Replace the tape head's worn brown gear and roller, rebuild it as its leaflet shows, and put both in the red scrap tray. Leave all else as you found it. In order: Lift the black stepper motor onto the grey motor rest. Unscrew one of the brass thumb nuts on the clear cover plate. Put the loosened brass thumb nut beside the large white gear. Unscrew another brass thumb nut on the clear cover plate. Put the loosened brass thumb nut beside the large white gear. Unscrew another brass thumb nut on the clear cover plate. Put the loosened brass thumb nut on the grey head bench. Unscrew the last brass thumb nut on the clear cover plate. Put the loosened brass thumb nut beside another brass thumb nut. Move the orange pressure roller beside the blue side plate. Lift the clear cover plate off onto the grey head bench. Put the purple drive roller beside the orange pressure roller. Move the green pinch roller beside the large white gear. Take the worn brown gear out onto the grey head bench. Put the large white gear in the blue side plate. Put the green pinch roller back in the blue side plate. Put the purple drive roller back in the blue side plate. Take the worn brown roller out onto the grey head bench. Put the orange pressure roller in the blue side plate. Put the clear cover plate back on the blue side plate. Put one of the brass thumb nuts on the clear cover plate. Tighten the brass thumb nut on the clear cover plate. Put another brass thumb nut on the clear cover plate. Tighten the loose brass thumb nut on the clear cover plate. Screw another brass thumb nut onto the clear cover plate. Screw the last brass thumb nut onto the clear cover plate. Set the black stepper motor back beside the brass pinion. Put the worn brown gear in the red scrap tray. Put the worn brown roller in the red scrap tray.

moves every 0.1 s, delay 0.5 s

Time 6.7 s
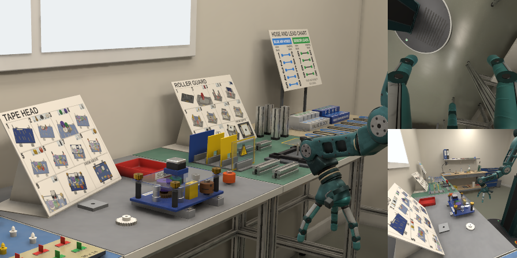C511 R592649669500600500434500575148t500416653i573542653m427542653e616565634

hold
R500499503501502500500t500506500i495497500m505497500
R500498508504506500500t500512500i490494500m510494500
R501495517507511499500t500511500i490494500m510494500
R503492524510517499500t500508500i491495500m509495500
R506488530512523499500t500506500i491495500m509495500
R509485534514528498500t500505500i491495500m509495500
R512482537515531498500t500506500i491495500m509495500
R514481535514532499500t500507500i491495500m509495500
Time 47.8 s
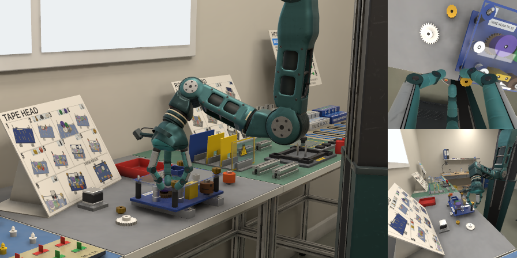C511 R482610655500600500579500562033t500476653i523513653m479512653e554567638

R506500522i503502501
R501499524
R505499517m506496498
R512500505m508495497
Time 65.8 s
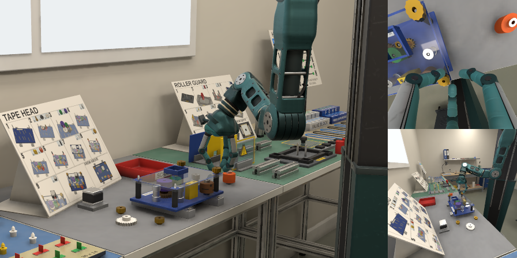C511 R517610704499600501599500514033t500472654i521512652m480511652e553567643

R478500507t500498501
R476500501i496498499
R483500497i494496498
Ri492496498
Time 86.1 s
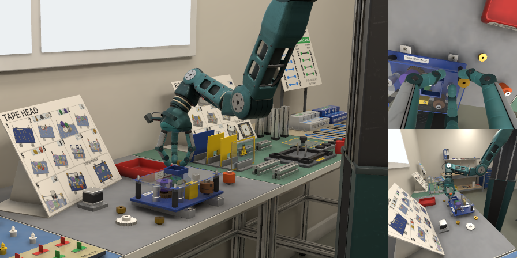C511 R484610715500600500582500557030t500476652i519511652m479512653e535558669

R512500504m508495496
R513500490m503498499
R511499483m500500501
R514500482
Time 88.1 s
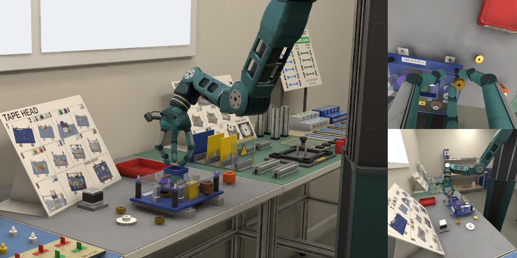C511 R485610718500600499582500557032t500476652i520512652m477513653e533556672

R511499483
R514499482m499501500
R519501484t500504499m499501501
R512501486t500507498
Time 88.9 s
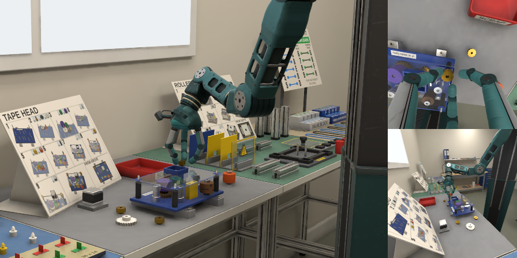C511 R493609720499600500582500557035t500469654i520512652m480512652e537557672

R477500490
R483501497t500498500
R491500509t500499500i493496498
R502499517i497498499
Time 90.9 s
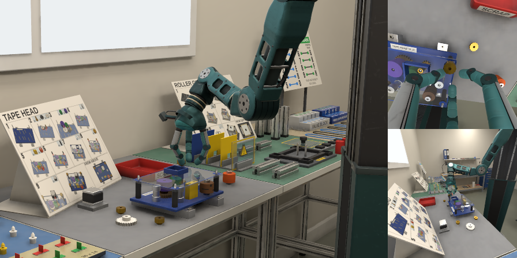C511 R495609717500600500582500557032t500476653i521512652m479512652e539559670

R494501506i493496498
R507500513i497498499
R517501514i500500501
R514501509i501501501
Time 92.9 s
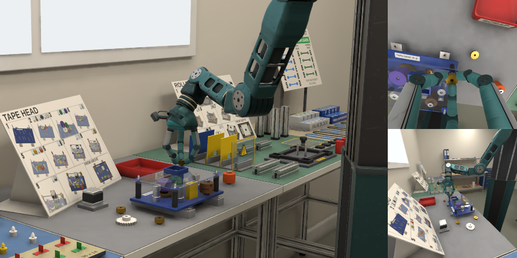C511 R489610720500600500582500557019t500481651i514508651m484509651e536557672

R500499500
hold
hold
hold
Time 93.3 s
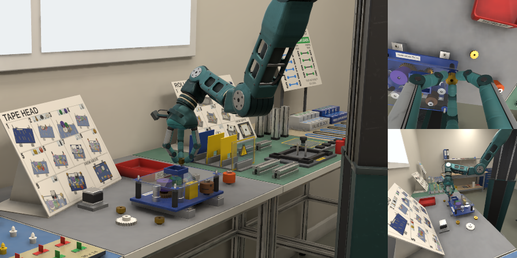C511 R489609719500600500582500557019t500481651i514508651m484509651e536557672

R500490500
R499481501
R497478504500501500500
R495482506500503500500i488493494m513491493
R494490506500508500500m513491493
R495498506500514500500m513491493
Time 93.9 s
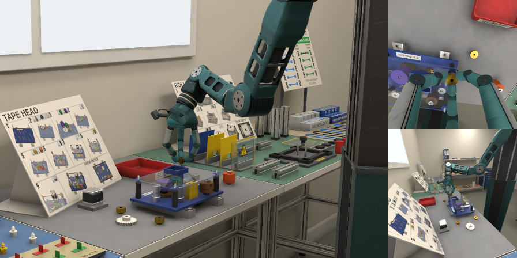C511 R489608719500600500582500557019t500481651i514508651m484509651e536557672

R495504506500517500500m513491492
R494506507500518500500i488492493m513491492
R493509507500518500500m513490493
R492512509500519500500m513491493
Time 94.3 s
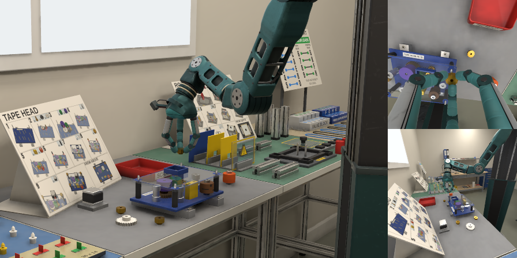C511 R488601721500600500583500556019t500481651i514508651m484509651e534556674

R492515510500519500500i488492494m513491493
R492515510501519500500t500511495i488492494m513490493
R492516509501519500500i488492494m513490493
R492516509501519500500i488492493m513490493
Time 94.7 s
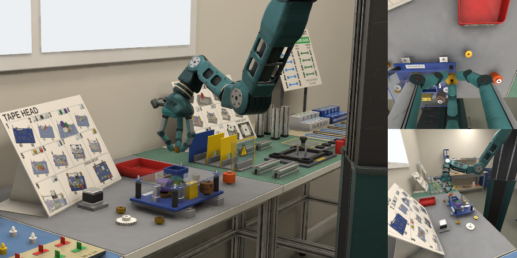C511 R485601723500600500593500536019t500481651i514508651m484509651e534556674

R492516509501518501500i488492493m513490492
R493516508501518501500i488492493m513490492
R494515507501517500500i488492493m513490492
R495514506500516500500i489492493m513490492
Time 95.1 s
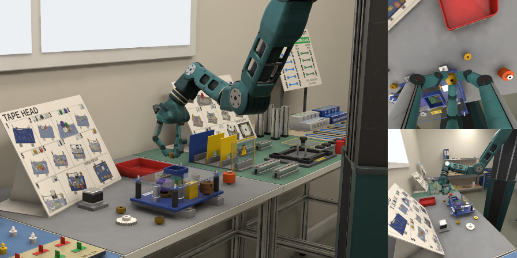C511 R482607727500600499600500509019t500481651i514508651m484509651e533556673

R496513505500513500500i489492493m513490492
R497513504501509500500i489492494m513490493
R497516503501505500500i489492494m513490493
R497519503i489492494m512490493
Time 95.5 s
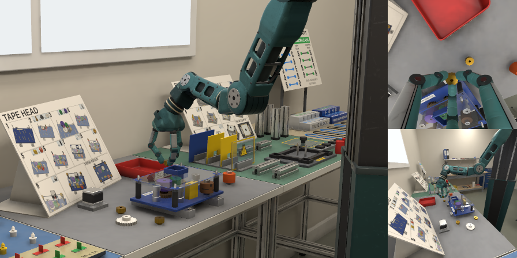C511 R478614731500600500598500482019t500481651i514508652m484509651e532556673

R497521503i489492493m513489492
R498521502i489492493m513489492
R499517501i489492493m513489492
R500512500i489492494m513489492
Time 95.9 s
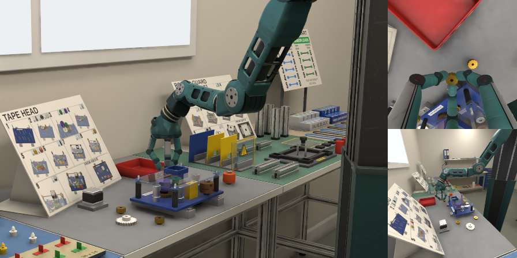C511 R477620733500600500593500464019t500481651i514508651m484509651e530555673

Ri489492494m512489492
Ri489492494m512489492
R501501500i489492494m512489493
Ri489492494m512489493
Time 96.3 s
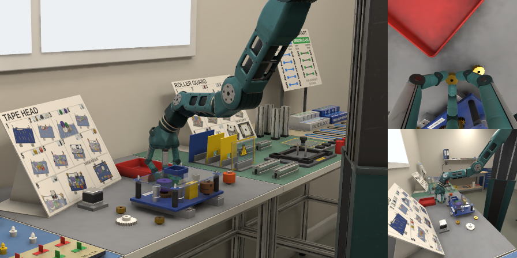C511 R475628734500600500593499462019t500481651i514508651m484509651e528553676

Rt500509496i492494495m509492494
R500501500t500503499i497498499m503497499
Rt500499500i501500500m499500500
Rt500499500i501501500
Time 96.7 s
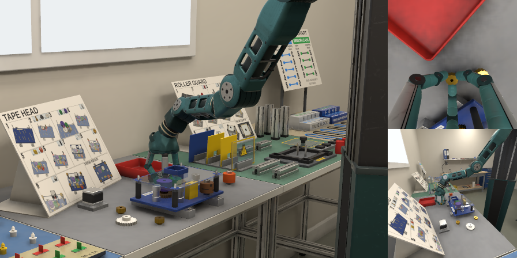C511 R475631734500600500593500462019t500481651i514508651m484509651e527552677

Rt500498500i502501500m499501500
Rt500498500i502501500m498501500
Rt500496500i503502500m497502500
Rt500497500i503502500
Rt500498500i504502500m498501500
Rt500498501i504502501m498501501
hold
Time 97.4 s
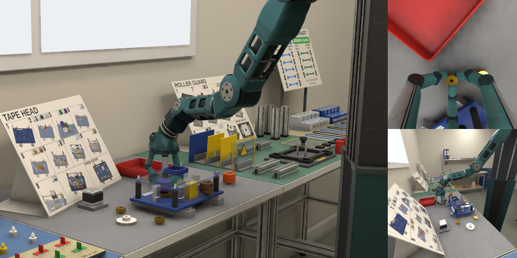C511 R475632734500600500593500462024t500479652i516509652m482510652e527552677

hold
R500491500t500494500i505503500m495503500
R500480500t500493500i506504500m494504500
R501469500
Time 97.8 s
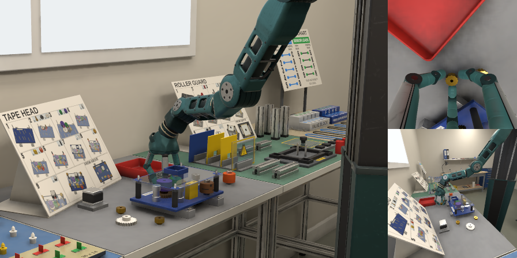C511 R475632734500600500593500462031t500476652i520512652m479512652e527552677

R503463500
R511462502
R521466504
R535479507
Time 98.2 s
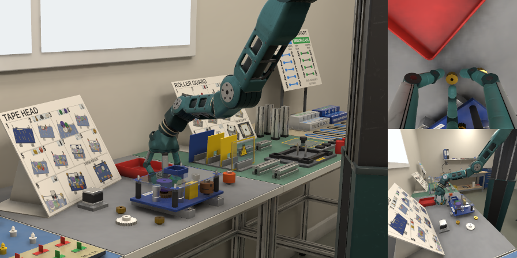C511 R475629734500600500593500462040t500471653i524514652m476514652e528552676

R546492510
R552501512
R553504512
R552505511
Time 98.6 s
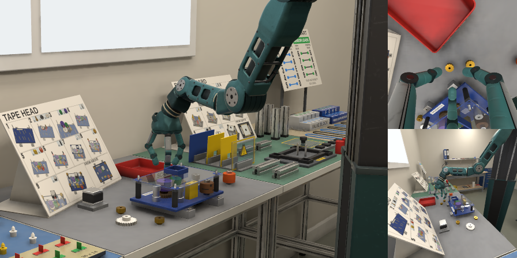C511 R478614735500600501593500462048t500467653i528516652m472516653e531555673

R551506511
R547505511
R541505509
R533505507
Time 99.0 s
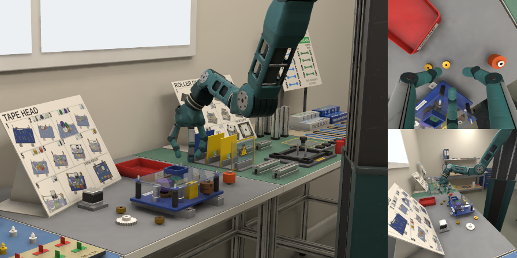C511 R497611740500600500593500462048t500467653i528516652m472516653e539557673

R524506505
R514508503
R506508502
R501506500
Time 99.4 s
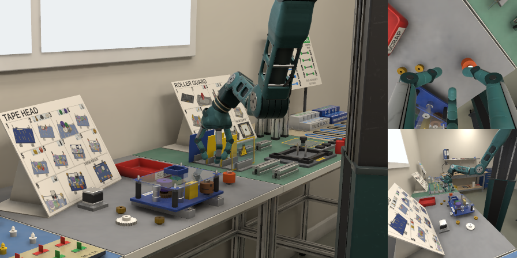C511 R517613745500600500593500462048t500467653i528516652m472516653e547558674

R500502500
hold
hold
R501506501
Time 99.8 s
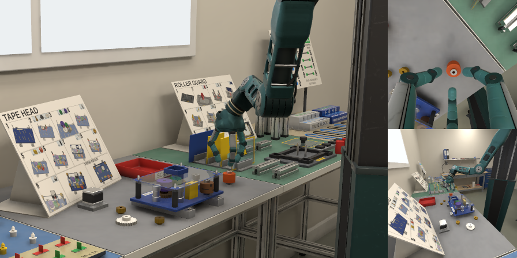C511 R526616748500600500593500462048t500467653i528516652m472516653e550558675

R502513502
R501517502
R500517501
R500514500
R500509499
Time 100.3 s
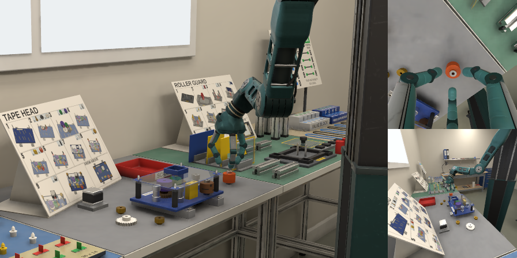C511 R526617748500600500593500462048t500467653i528516652m472516653e551558676

hold
hold
R500500500
hold
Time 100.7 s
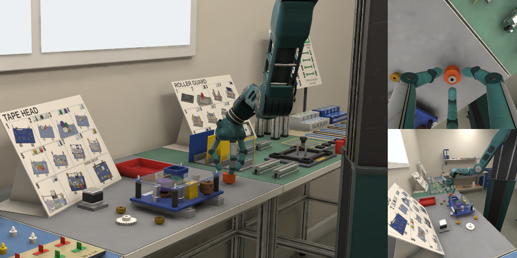C511 R527623748500600500593500462048t500467653i528516652m472516653e551557677

Rt500503500i498499500m503498500
Rt500509500i493496500m507496500
Rt500507500i495497500m505497500
Rt500502498i496498498m504498498
Rt500503497i494496496m507496496
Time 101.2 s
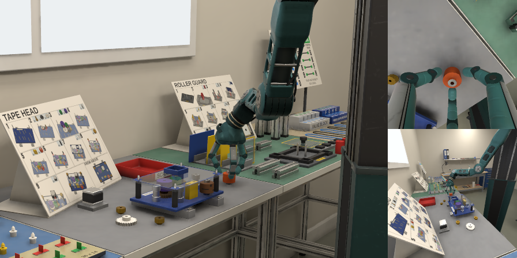C511 R527626748500600500593500462048t500467653i528516652m472516653e551557677

Rt500504497m508496496
Rt500505498
Ri493496498m508495497
Rt500506498i492495497m509494496
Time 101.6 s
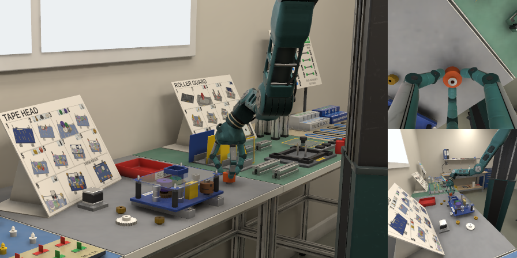C511 R527626748500600500593500462038t500474653i524514653m476514653e551557677

Rt500507498i491495497m510494496
hold
R500498500
R500490500m510494496
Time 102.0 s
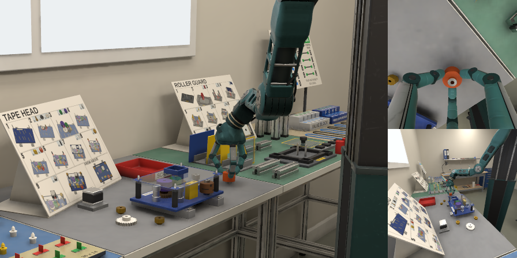C511 R527626748500600500593500462036t500474651i523513651m477513651e551557677

R500480500
R497469499
R491462496
R478464491
R465470487
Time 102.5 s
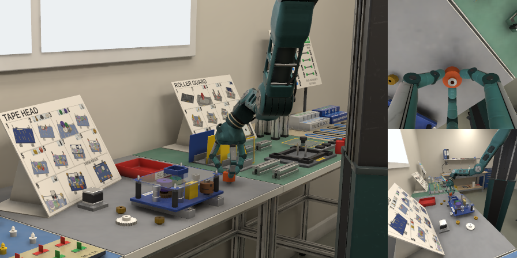C511 R527626748500600500593500462035t500474651i522513651m477513651e551557677

R454480483
R449488482
R447493480
R447493481
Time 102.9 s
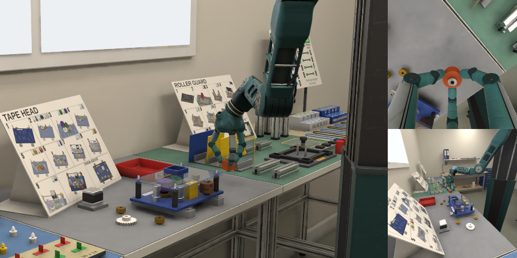C511 R525614748500600500593500462035t500474651i522513651m477513651e550558675

R447493480m509493496
R448492481i492494497m509493496
R448492481i492494497m509493496
R450494482i492494497m509493496
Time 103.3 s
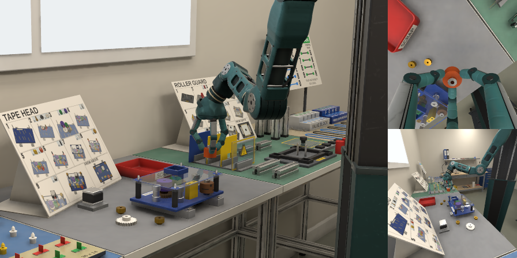C511 R508605740500600500593500462035t500474651i522513651m477513651e544559672

R456498483i492494496m509493496
R464503486500499501500i492494496m509493496
R474509490i492494496m509493496
R482514493i492494497m509493496
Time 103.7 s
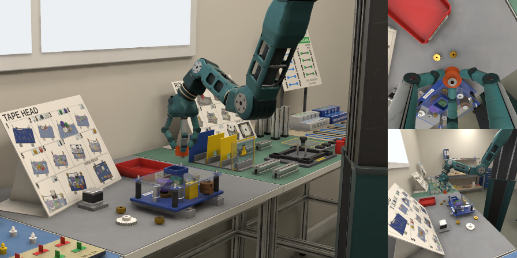C511 R487602731501600500593499462035t500474651i522513651m477513651e536558669

R489519496i492494497m509493496
R494521498i492494497m509492496
R497522499i492494496m509492496
R499522499i492494496m509492496
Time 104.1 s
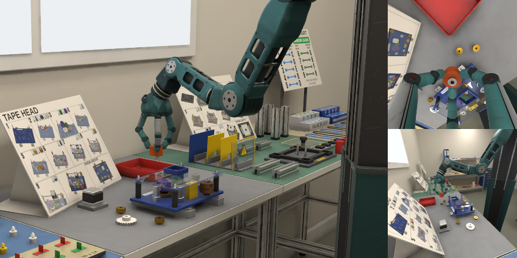C511 R468601724500600500593500463035t500474651i522513651m477513651e527556669

R500523500i492494496m509492496
R501523500i492494496m509492495
R500522500i492494497m509492496
R500521500i492494497m509492496
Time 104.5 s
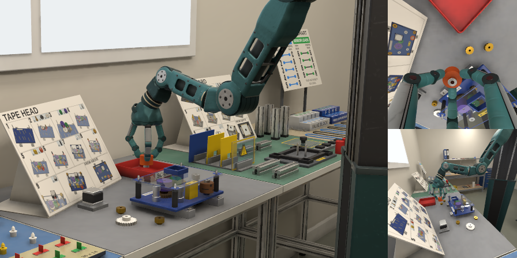C511 R463609721500600500593500463035t500474651i522513651m477513651e525555668

R500517500i492493497m509492496
R501512500i492493496m509492496
R501506500i492493496m509492496
R500502500i492493496m509492496
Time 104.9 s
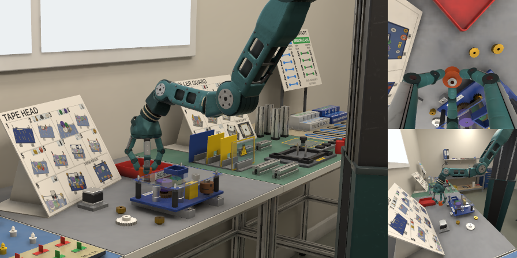C511 R463618721500600500593500463035t500474651i522513651m477513651e525555668

Ri492493496m509492496
Ri492493496m509492496
Rt500505498i494495497m507494497
Rt500502499i498498499m502498499
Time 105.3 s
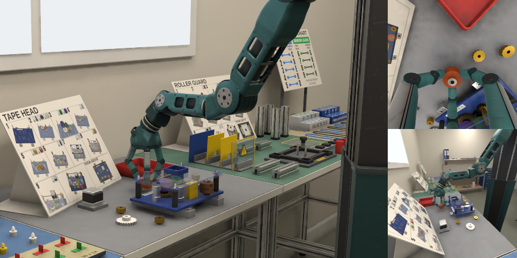C511 R463626721500600500593500463035t500474651i522513651m478513651e524555669

Rt500499500i501500500m499500500
Rt500499500m499501500
Rt500498500i501501500m499501500
Rt500498500i502501500m498501500
Rt500497500i503502500m497501500
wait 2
Rt500499500i501501500m499501500
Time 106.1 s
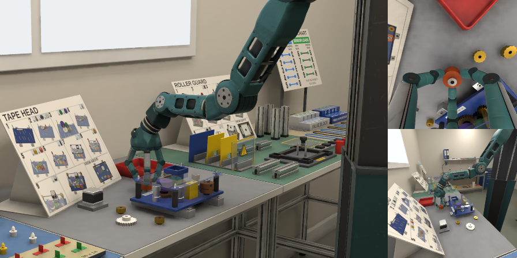C511 R462626721500600500593500463038t500473651i523514651m476514652e524555669

Rt500498501i502501501
Rt500498501i502501501m498501501
Rt500498501
Ri501501500
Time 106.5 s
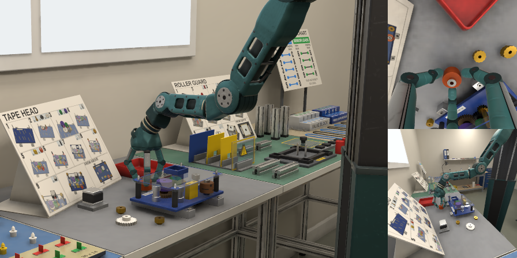C511 R463626721500600500593500463044t500470651i526515651m473515652e524555669

Rt500499500
R500498500t500497500i503501500m498501500
R500490500t500492500i507504500m493504500
R501480499t500491500i508505500m492505500
R504469496
R509462492
R517460484500495500500
R525463476500489499500
